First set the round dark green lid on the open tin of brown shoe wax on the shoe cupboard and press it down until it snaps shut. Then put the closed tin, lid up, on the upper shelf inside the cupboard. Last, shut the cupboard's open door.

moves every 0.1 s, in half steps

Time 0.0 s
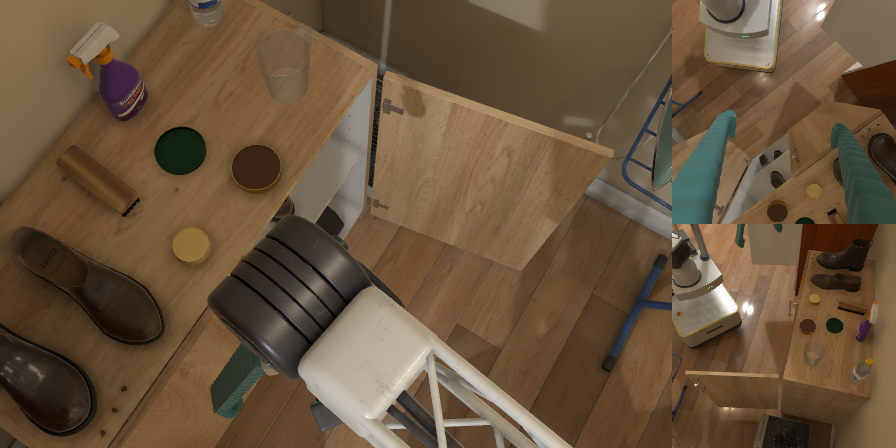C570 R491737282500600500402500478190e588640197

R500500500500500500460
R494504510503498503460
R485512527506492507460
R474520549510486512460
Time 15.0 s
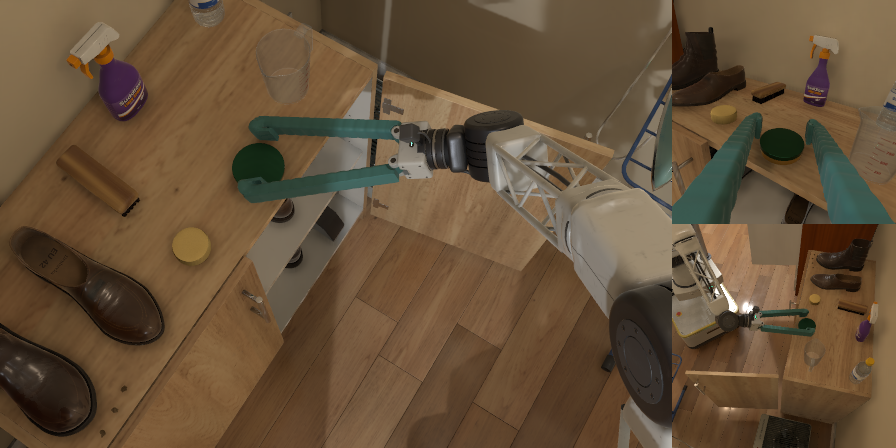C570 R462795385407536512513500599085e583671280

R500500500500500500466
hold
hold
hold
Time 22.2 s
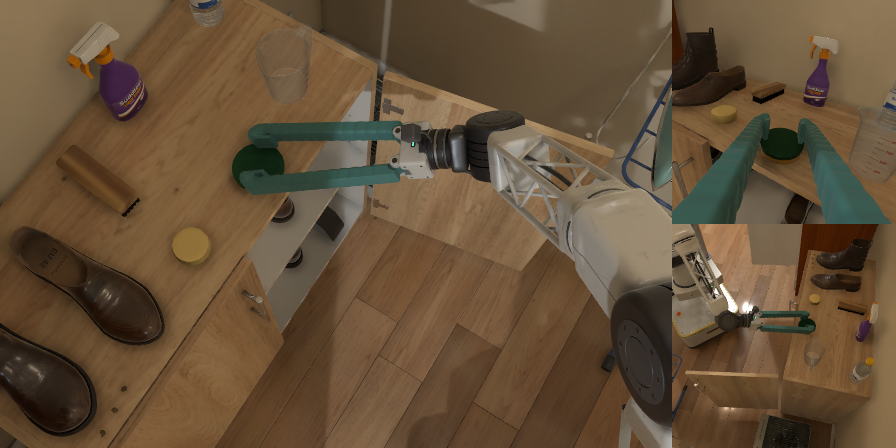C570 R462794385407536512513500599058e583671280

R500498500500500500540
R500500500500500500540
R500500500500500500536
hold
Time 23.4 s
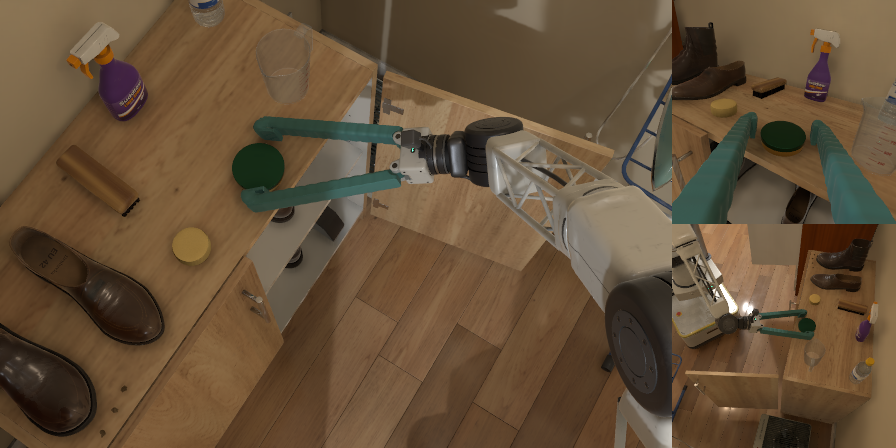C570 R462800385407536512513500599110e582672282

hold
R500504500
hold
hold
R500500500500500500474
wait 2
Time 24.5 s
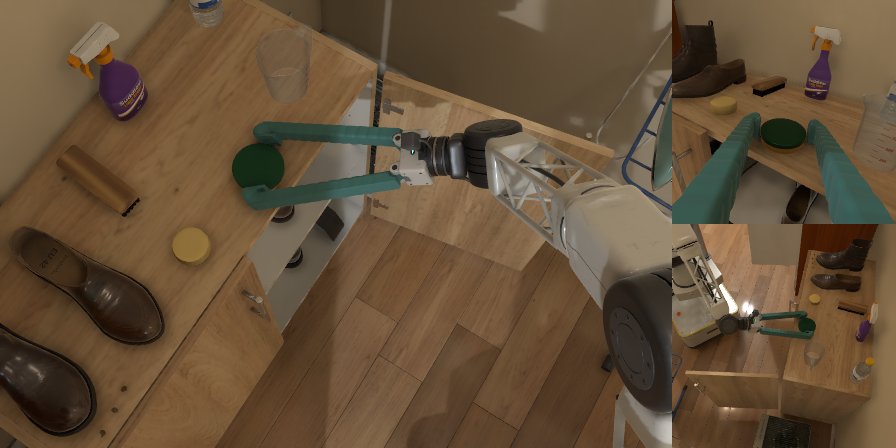C570 R462801385407536512513500599096e582673283

hold
hold
hold
R500492500
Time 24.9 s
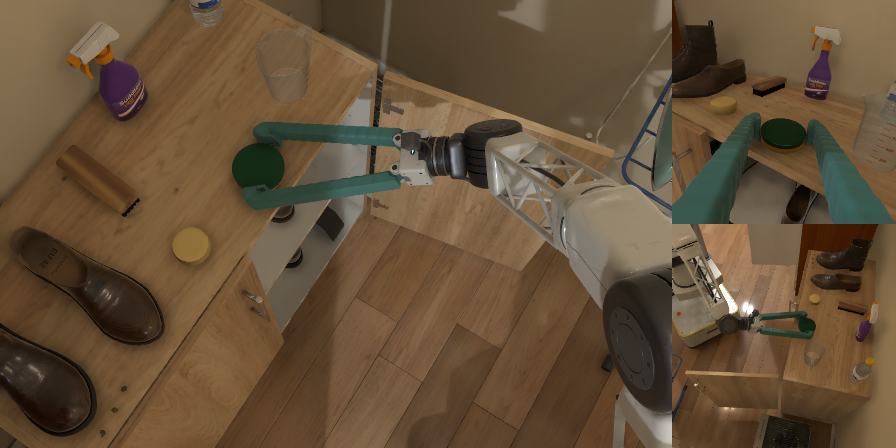C570 R462801385407536512513500599095e582673283

R500478500
R500468500
R500470500
R499482498
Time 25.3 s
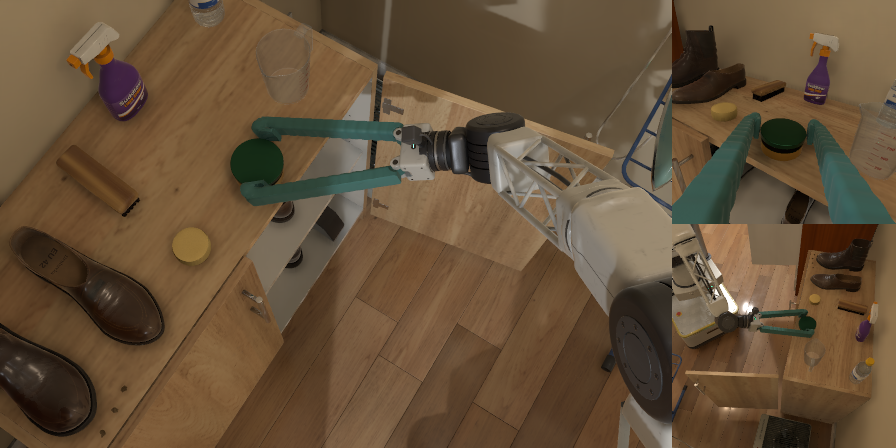C570 R462796385407536512513500599095e583671280

R500492500
R500498500
hold
hold
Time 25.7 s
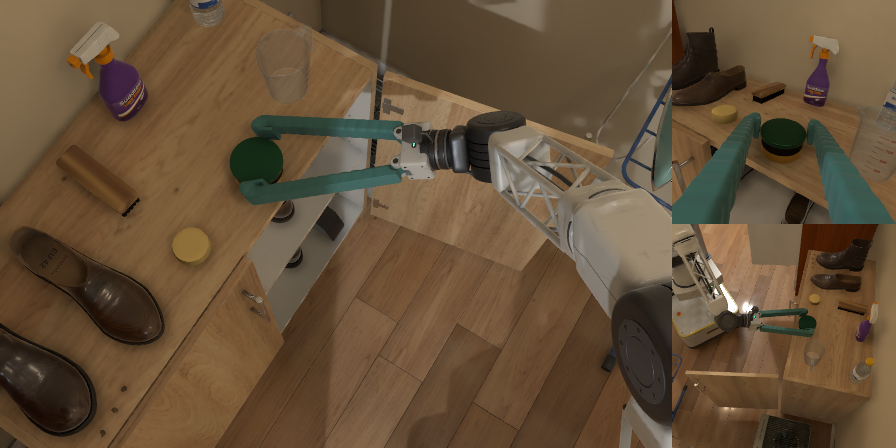C570 R462794385407536512513500599095e583670280

R500516500
R500528500
R500528500
R500518500
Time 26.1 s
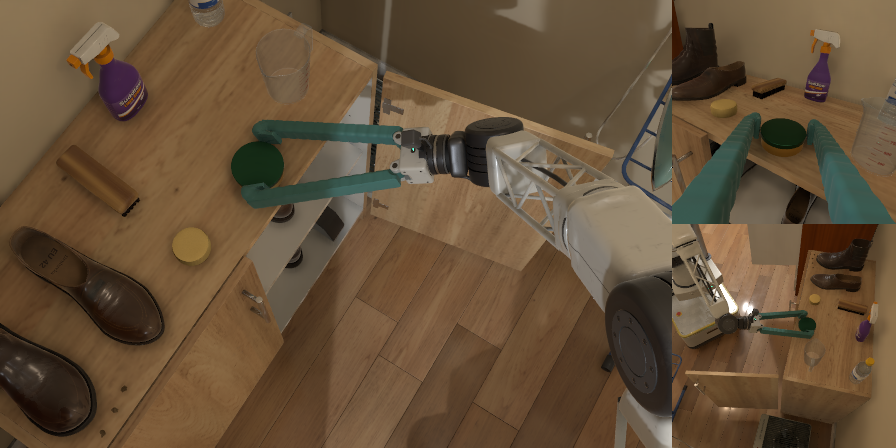C570 R462799385407535512513500599095e583672283

R500514500
R500512500
hold
R500504500
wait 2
R500510500
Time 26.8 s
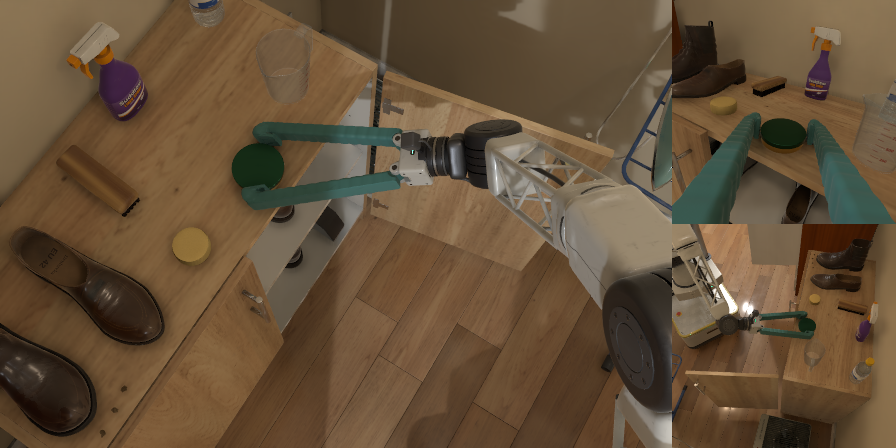C570 R462801385407535512513500599095e582673284

R500518500
R500524500
R500530500
R500532500
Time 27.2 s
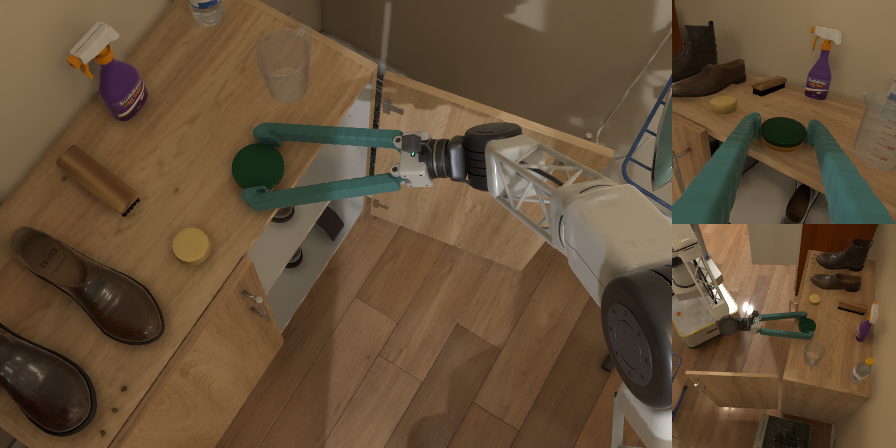C570 R462802385407534512513500599095e582674285

R500530500
R500532500
R500534500
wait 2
R500524500
R500514500
R500506500
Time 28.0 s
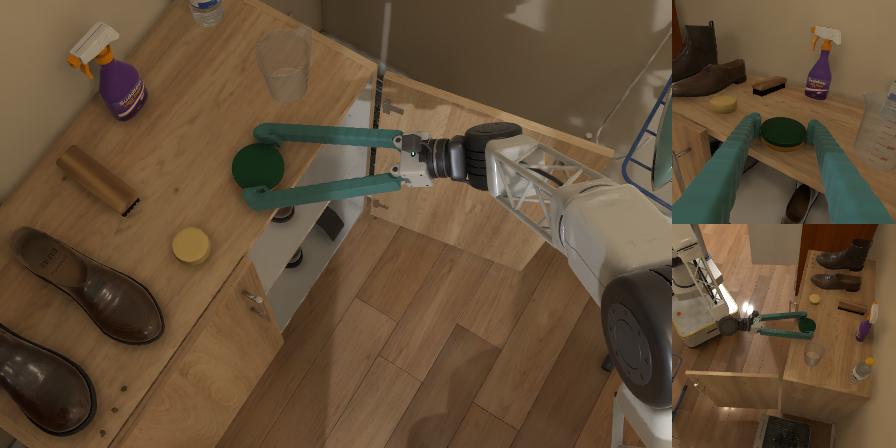C570 R462802385407535512513500599095e582674285

R500502500499500498515
R500500500499500498500
hold
hold
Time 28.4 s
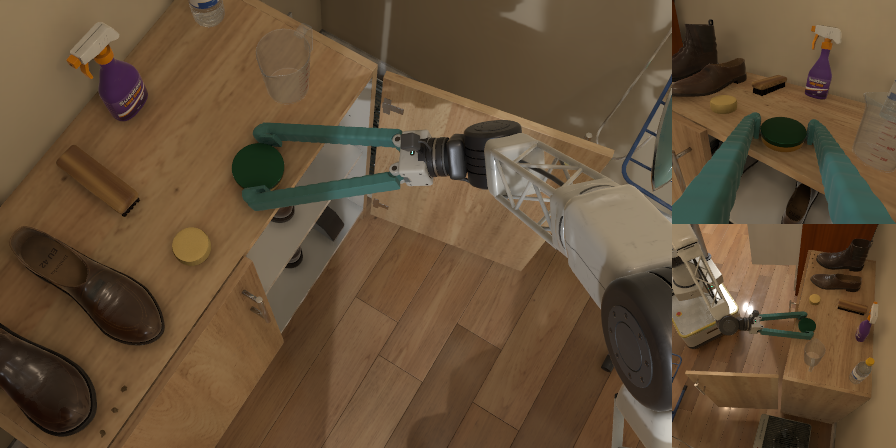C570 R462802385407536512512500599095e582674284

hold
hold
hold
hold
hold
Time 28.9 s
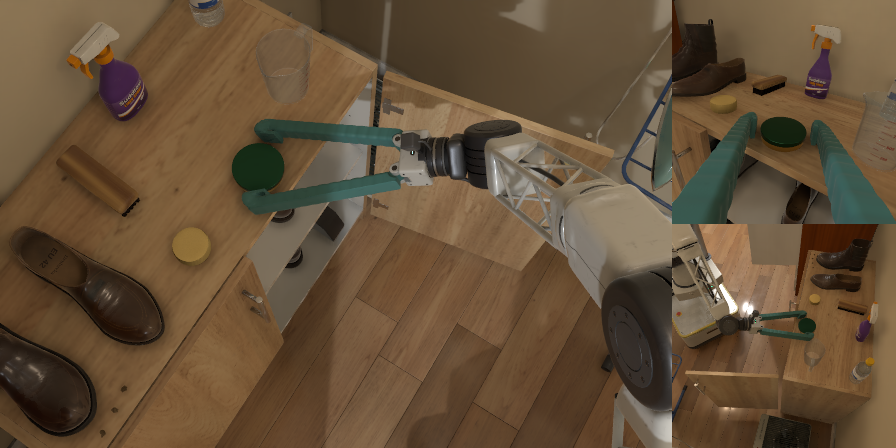C570 R462802385407536512513500599110e582673284

R500496500
R500494500
R500494500
hold
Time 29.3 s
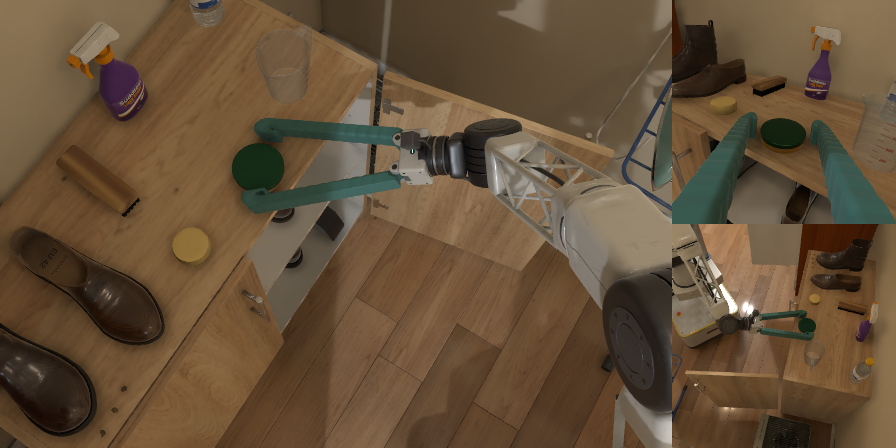C570 R462801385407536512512500599110e582673284

hold
hold
R502476499
R504456499500500500460
R503462497500500500460
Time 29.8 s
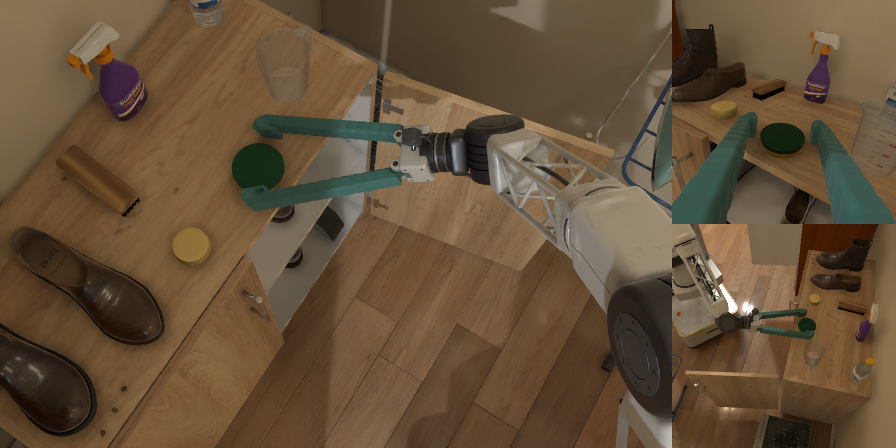C570 R463796385407536512513500599110e583671281

R501488498500500500460
R500500500
R501500502500500500460
R500500500500500500460
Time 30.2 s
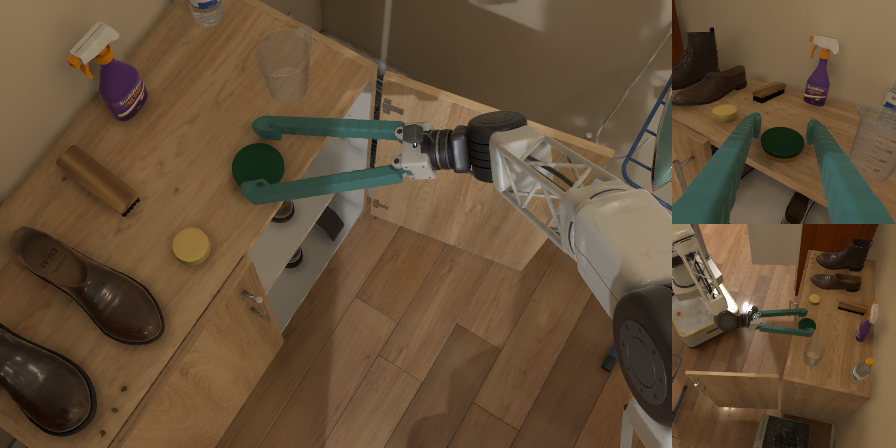C570 R463794385407536512513500599090e583670280

R500500500500500500460
R500500500500500500460
R500500500500500500460
R500500500500500500460
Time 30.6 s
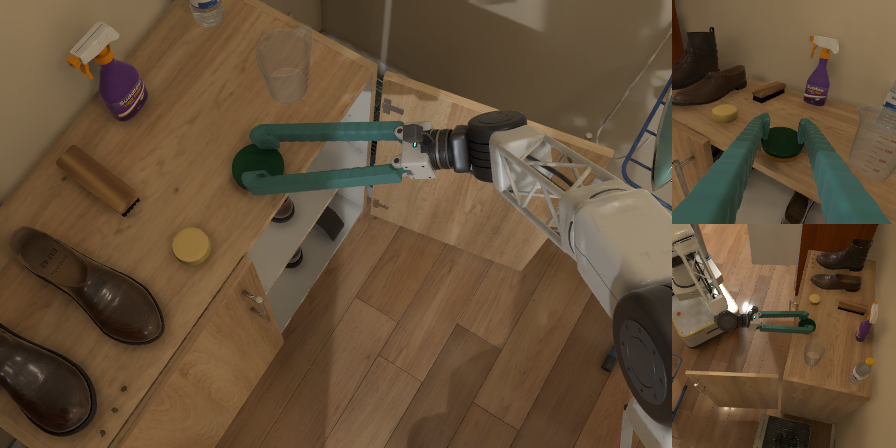C570 R463794385407536512513500599058e583670280

R500500500500500500464
hold
hold
hold
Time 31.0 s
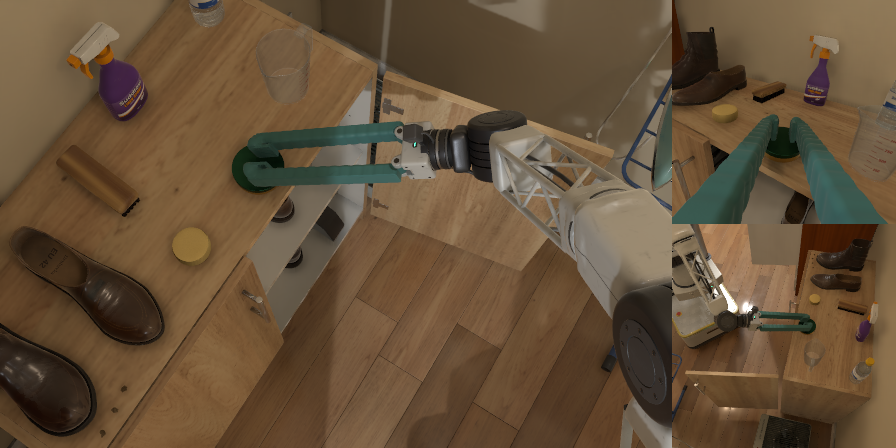C570 R463795385407536512513500599022e583670280

R500502500
R500508500
R500516500
R500518500
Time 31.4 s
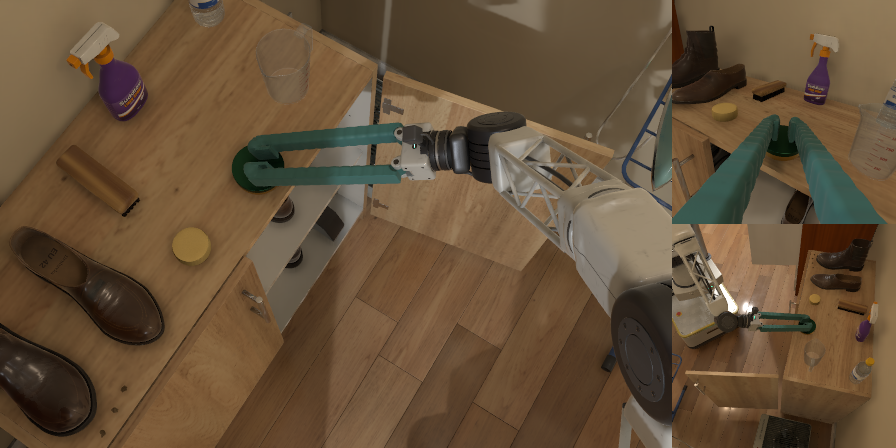C570 R463796385407536512513500599018e583671281

R500520500
R500524500
R500530500
R500534500
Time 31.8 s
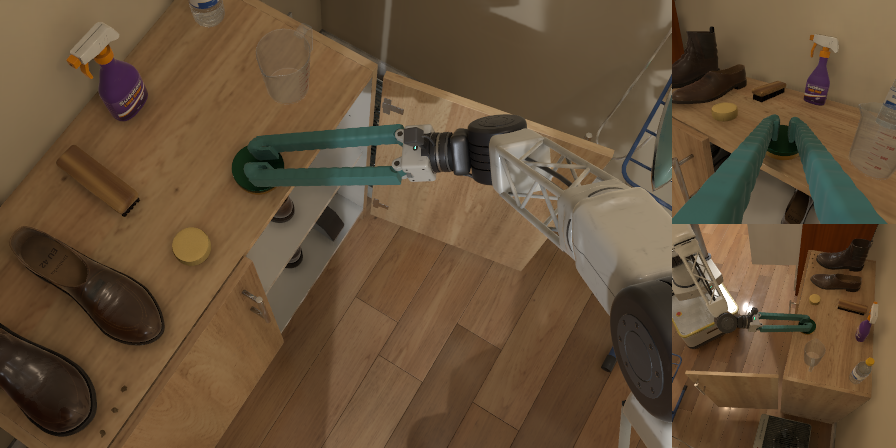C570 R463796385407535512513500599018e583671282

R500538500
R500540500
R500544500
hold
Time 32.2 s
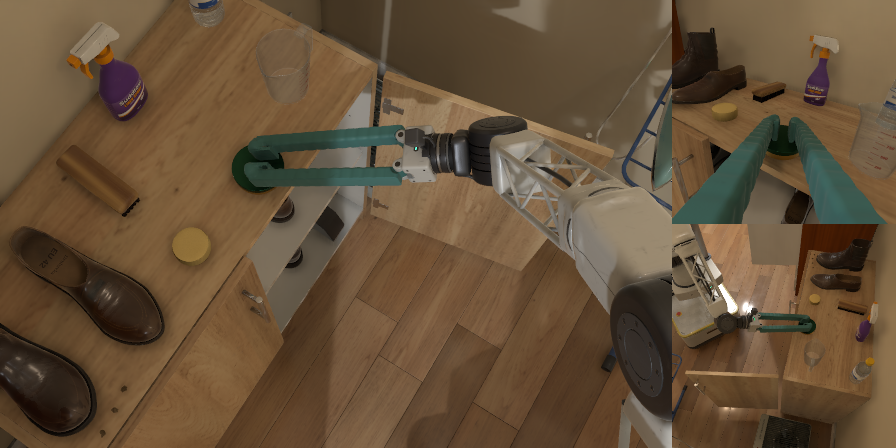C570 R463796385407534512513500599018e583672282

hold
R498516499
R498492499
R499486498
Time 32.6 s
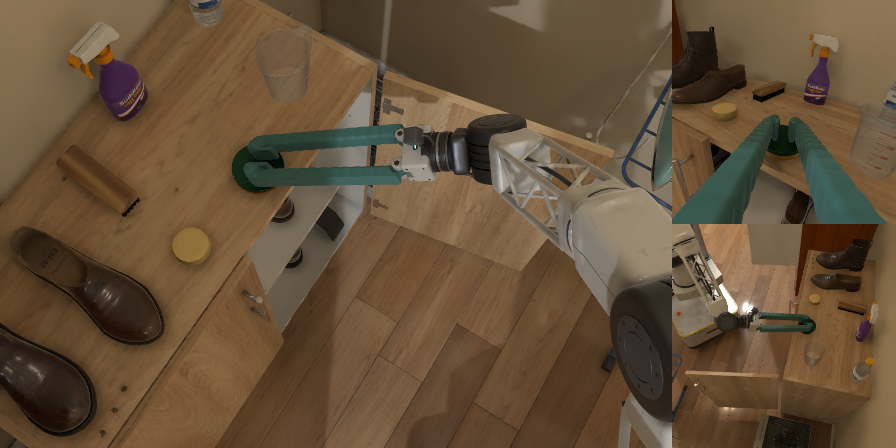C570 R463796385407536512513500599018e583671281

hold
R501496502
hold
hold
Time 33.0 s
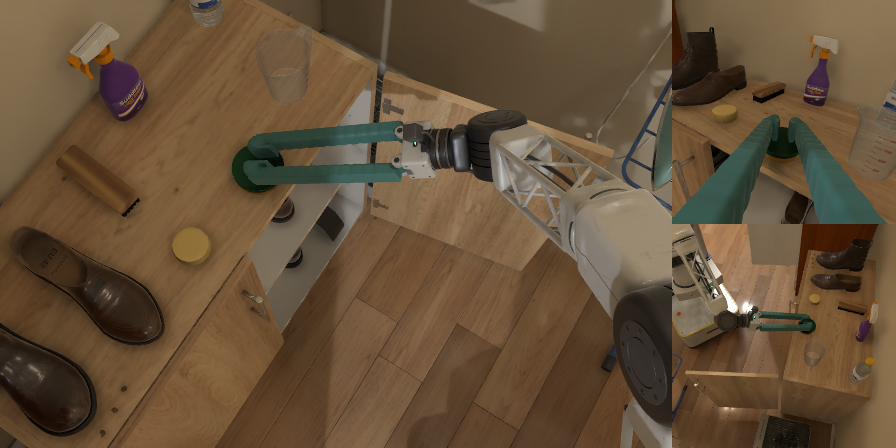C570 R463794385407536512512500599018e583670280

R500500500500500500540
R500500500500500500540
R500500500500500500540
R500500500500500500540
R500500500500500500540
R500500500500500500540
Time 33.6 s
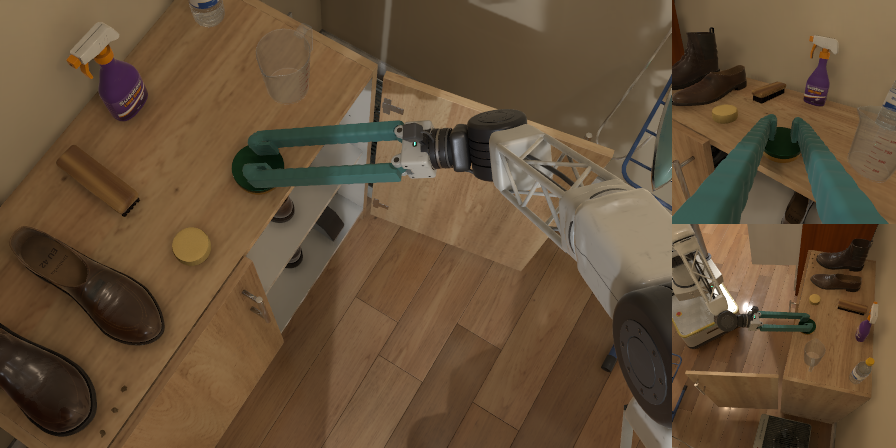C570 R463794385407536512512500599030e583670280

R500500500500500500540
R500500500500500500540
R500500500500500500540
R500500500500500500540
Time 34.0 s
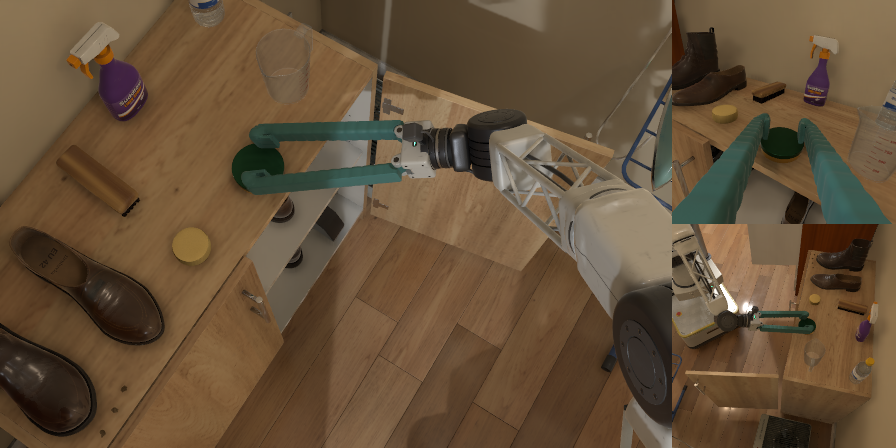C570 R463794385407536512512500599058e583670280

R499500498500500500540
R499500498500500500540
R500500500500500500540
R502500499500500500540
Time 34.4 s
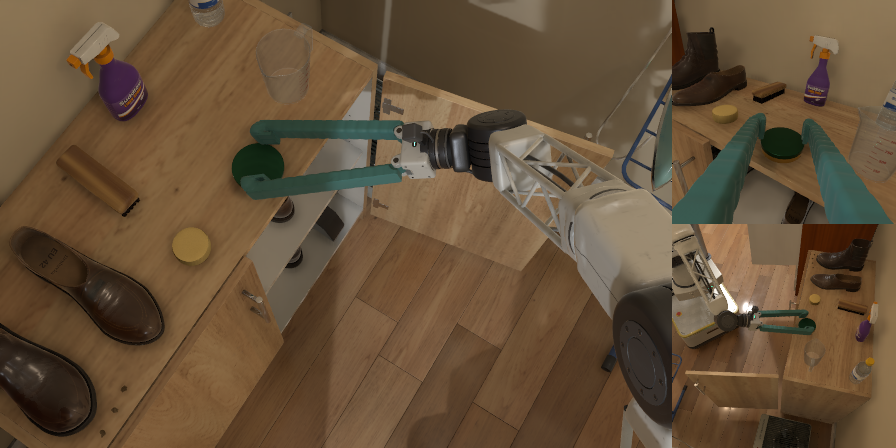C570 R463794385407536512512500599079e583670280

hold
R500500500
hold
hold
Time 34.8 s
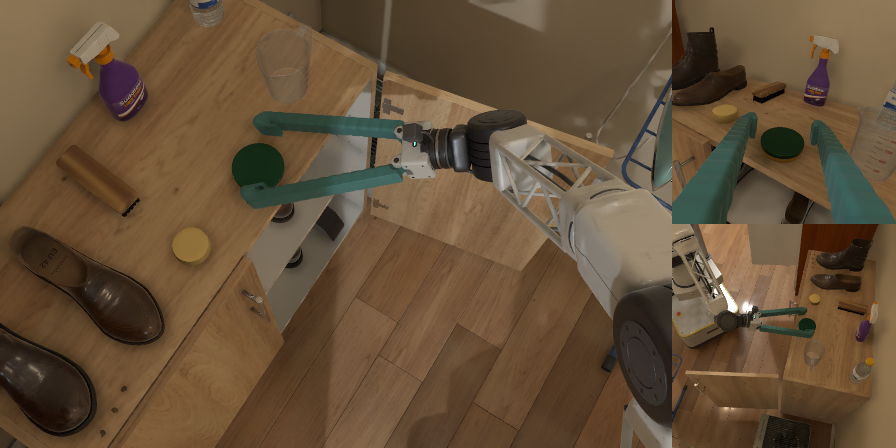C570 R463794385407536512512500599111e583670280

R500508500
R498524501
R498532501
R498530501
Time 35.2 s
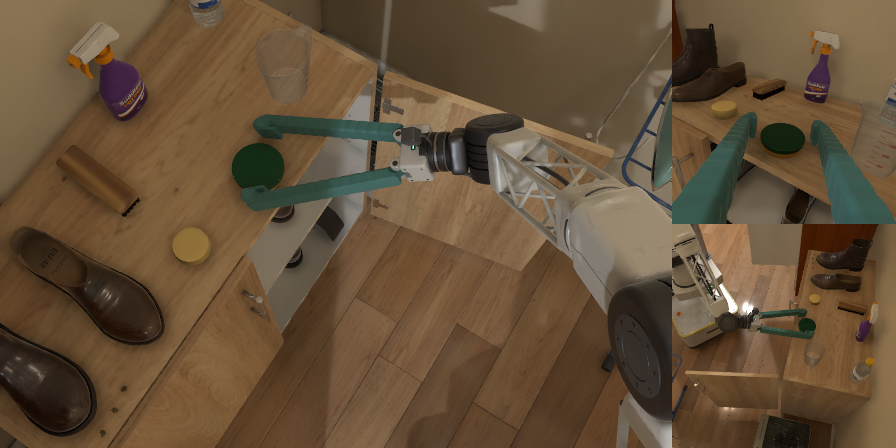C570 R462798385407536512512500599111e583672282

R499518498
R499510498
R500502500
hold
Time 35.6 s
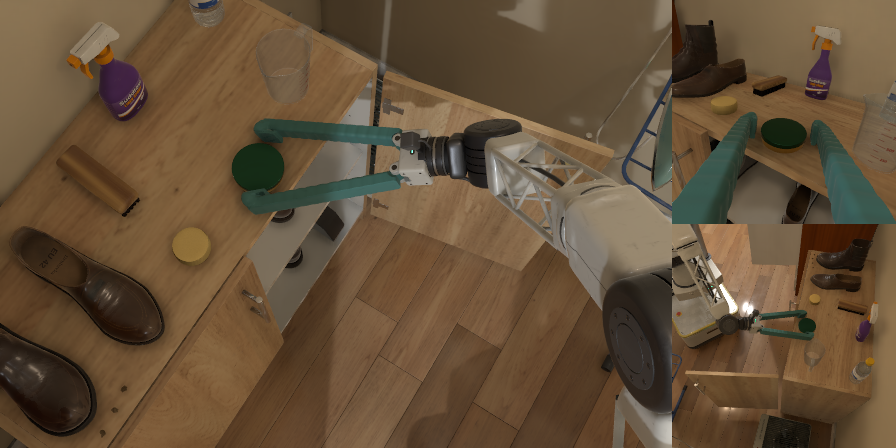C570 R462801385407536512512500599111e582673283

R500498500500500500474
hold
hold
hold
hold
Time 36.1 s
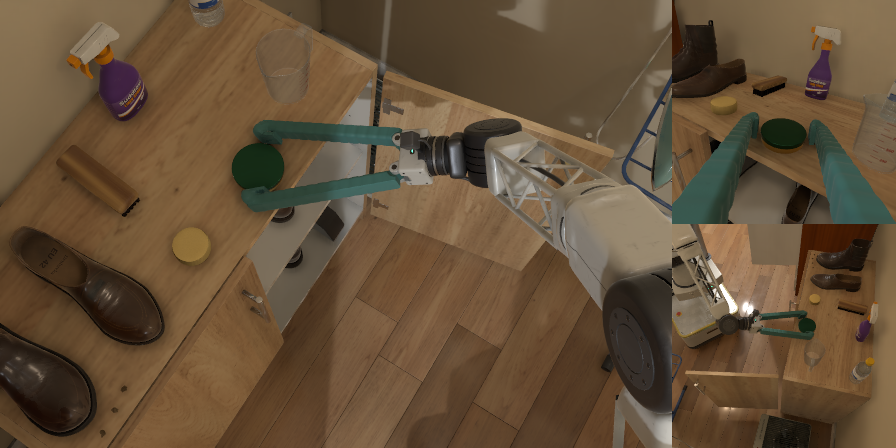C570 R462801385407536512512500599099e582673283

hold
hold
hold
hold
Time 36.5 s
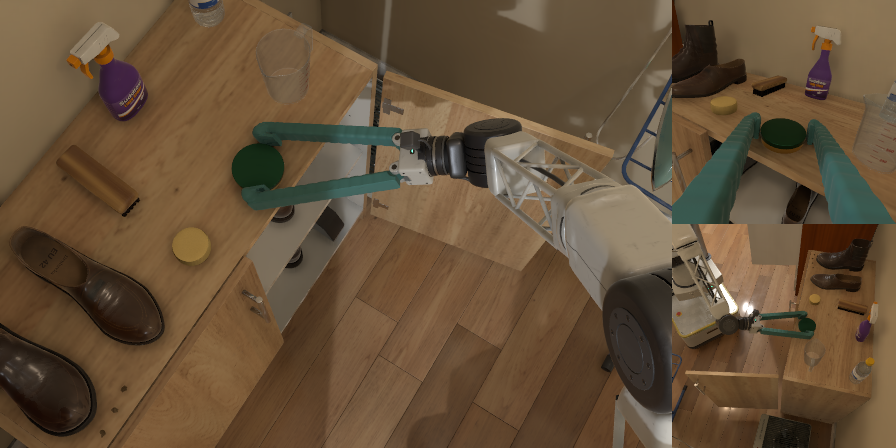C570 R462801385407536512512500599095e582673283

hold
R500492500
R500478500
R500468500
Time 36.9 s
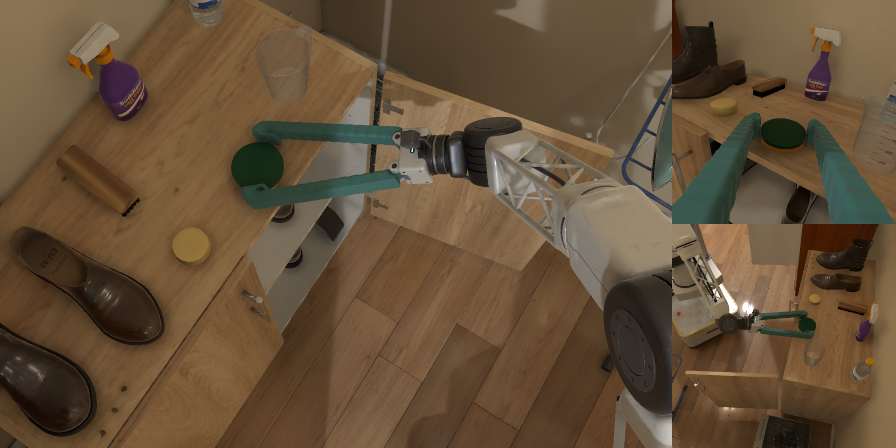C570 R462799385407536512512500599095e582672282

R500470500
R500480500
R500490500
hold
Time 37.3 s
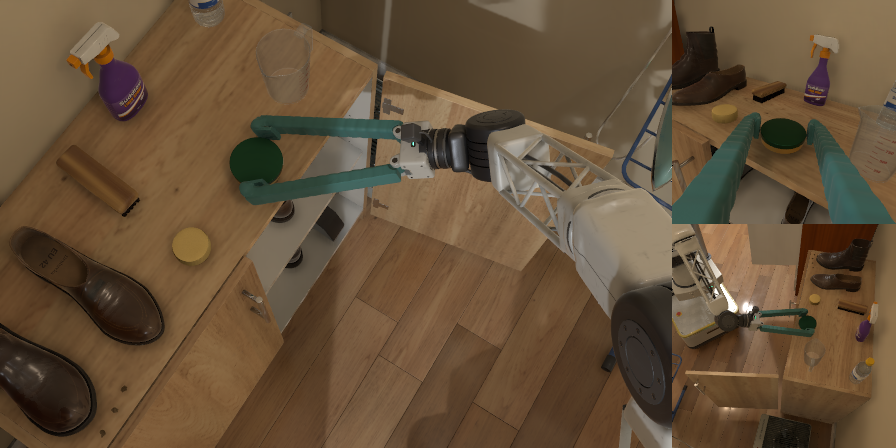C570 R462795385408536512512500599095e583670280

hold
hold
R524500497
R550498494
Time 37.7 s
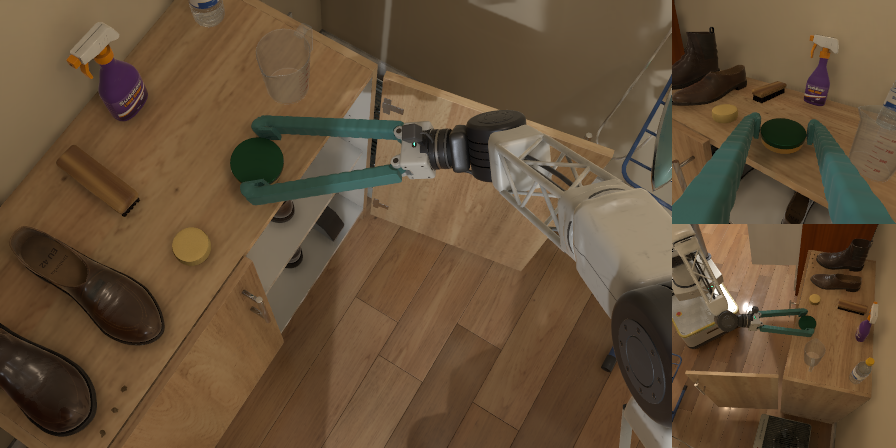C570 R464795385407536512512500599095e584670280

R580496490
R596498486
R610496486
R612500484
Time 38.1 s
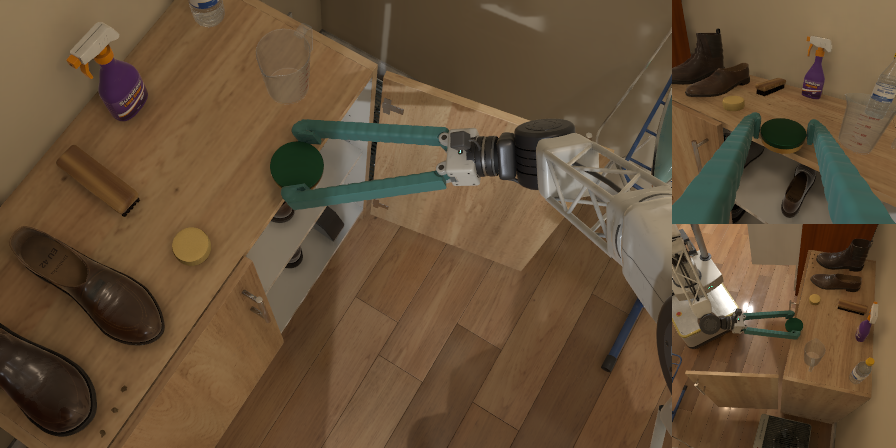C570 R483794382407535513513500599095e594667278

R607516481
R589540477499500498500
R549574476
R510600475499502498500
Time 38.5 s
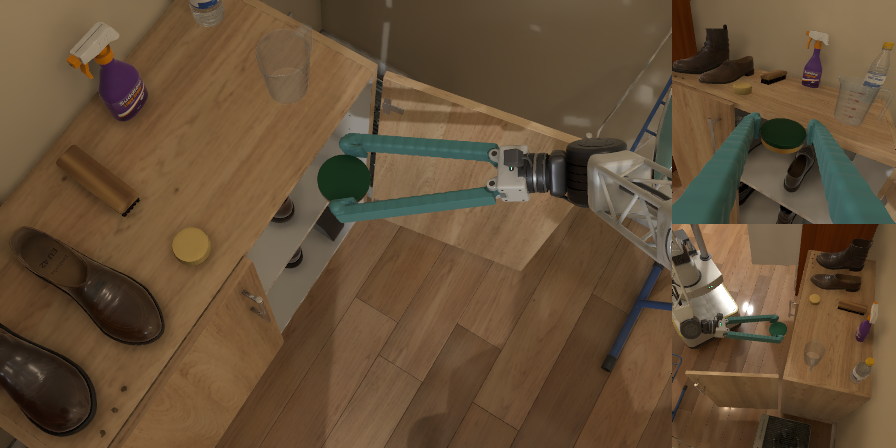C570 R501802378407535513514499599095e603668279

R485614475
R480612474499502498500
R477612475499502498500
R477612475499504498500
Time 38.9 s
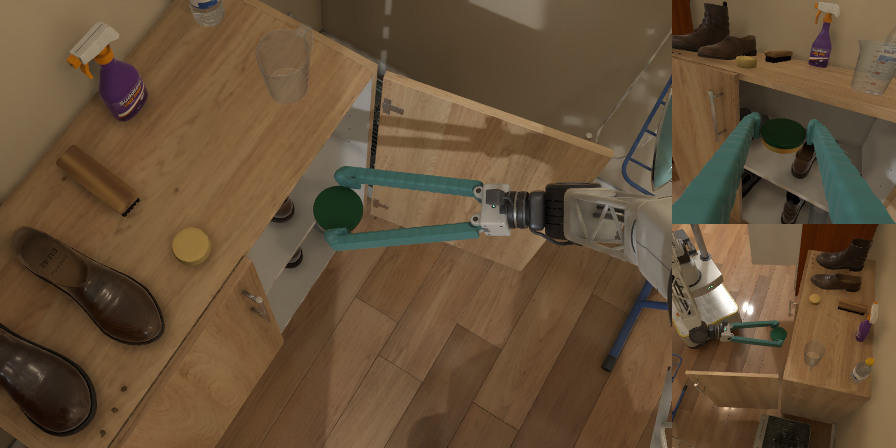C570 R497826373408535515516499599095e600678292

R479612475
R480610474499502498500
R479610475498502499500
R477610475498504499500
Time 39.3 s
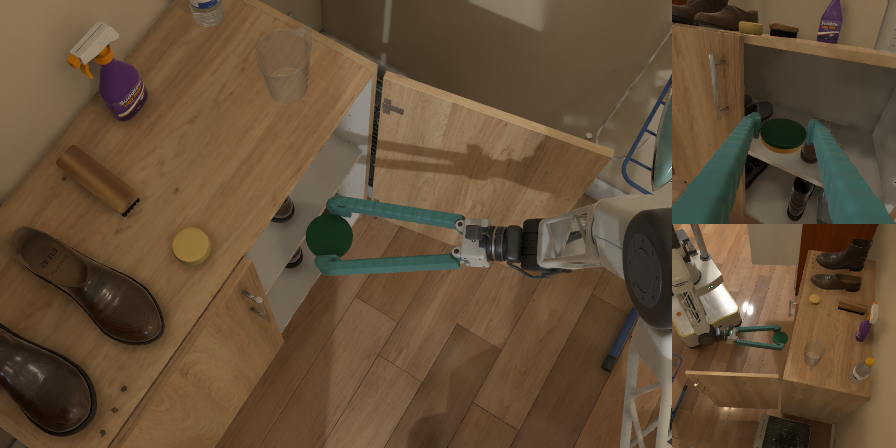C570 R493850367408535518519500598095e594691307

R471608479
R462604482499502498500
R441594489499502498500
R423578500
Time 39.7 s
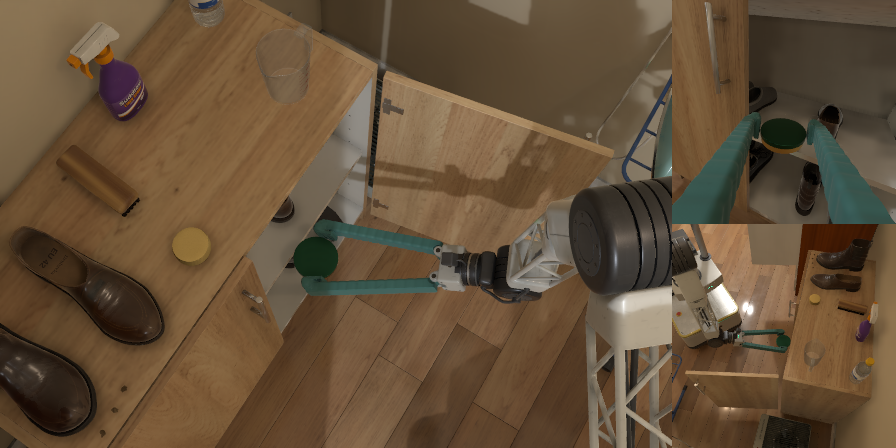C570 R484872364408535519521500598095e585708320

R407556509
R397538518
R392528522
R394524523
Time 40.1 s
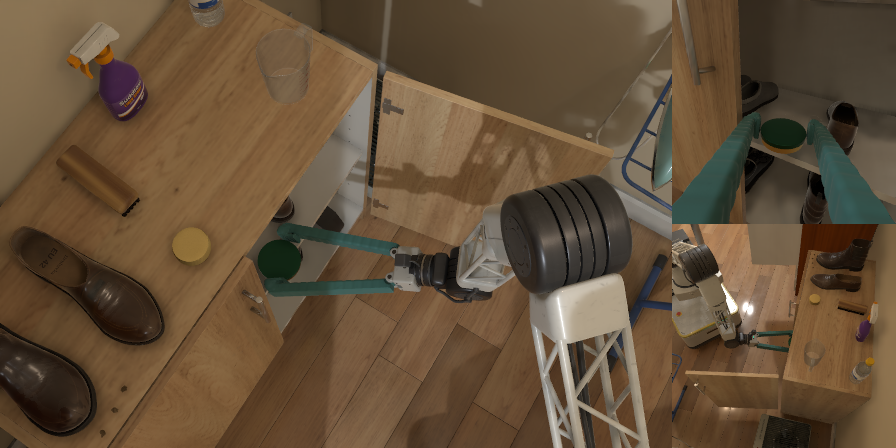C570 R466881366409536518520501598095e567718323

R408520519
R424520517
R454520513
R479522506
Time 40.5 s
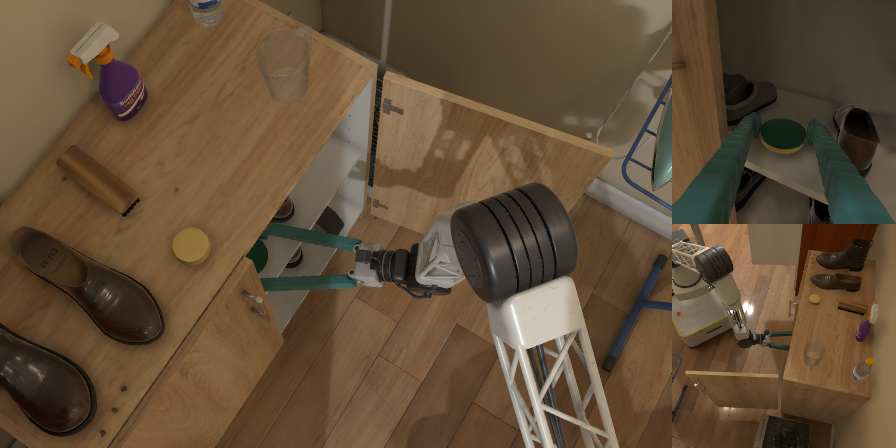C570 R447887370409536519520500598095e554724323

R497514503
hold
R500498500
hold
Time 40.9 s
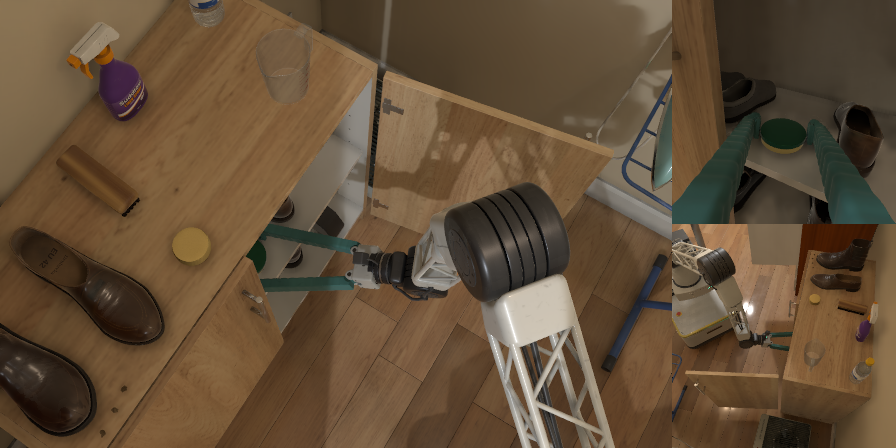C570 R446889371409536519521500598095e553726324

hold
hold
R500500500
R500506500
R500510500
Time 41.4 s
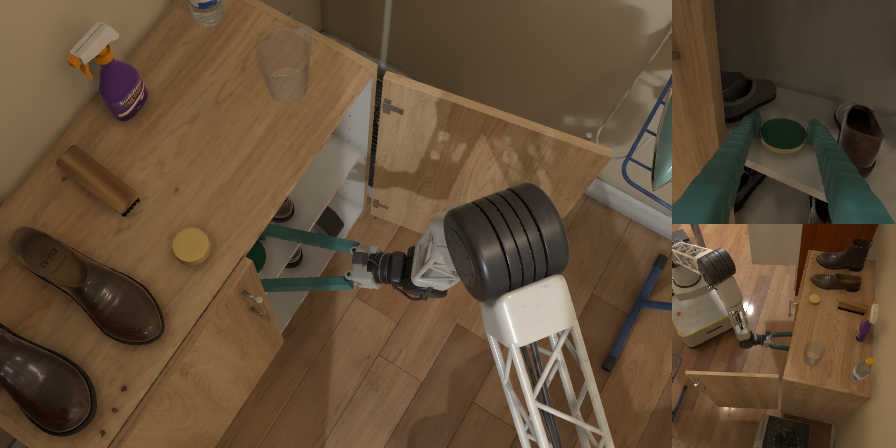C570 R446890371409536519521500598095e553726324

R500510500
R502508499
R502508499
R500498500
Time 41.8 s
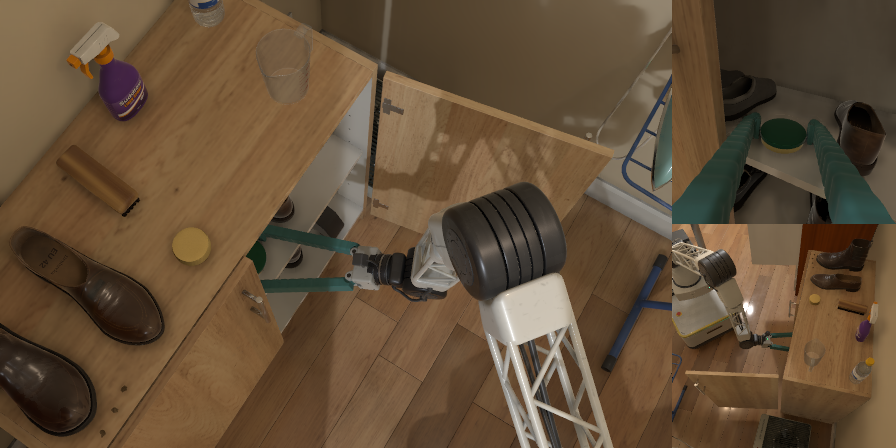C570 R446891371409536520521500598095e552728325

hold
hold
R500500500
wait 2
R502500499500500500511
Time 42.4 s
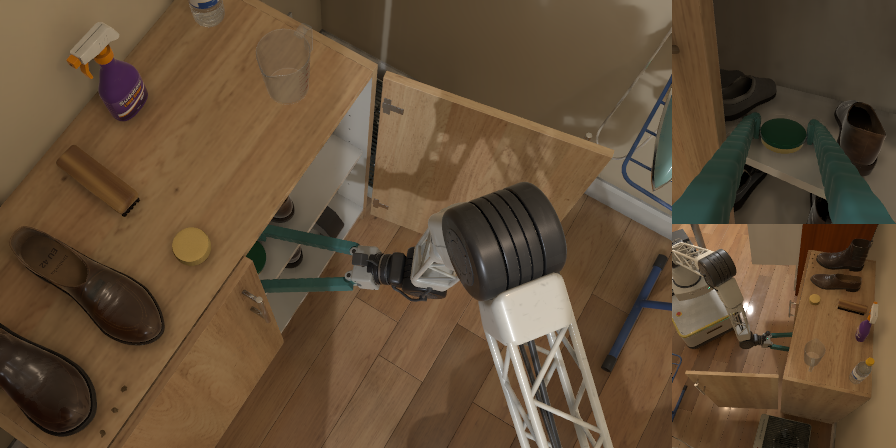C570 R446891371409536519521500598095e552728324

hold
hold
hold
hold
